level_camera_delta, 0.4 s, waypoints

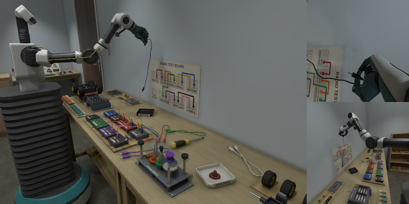R -43 49 1451, 67 74 -8, 18 -6 98, 0, tips 18 35 106, 19 56 108, 6 45 62, -10 44 55, -22 42 50. Base. Camera 533, -1 31 95, 100 3 0

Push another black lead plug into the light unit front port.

R500500500500500500501t501511494i502489493m500500500r500500499l500500500 B500500500
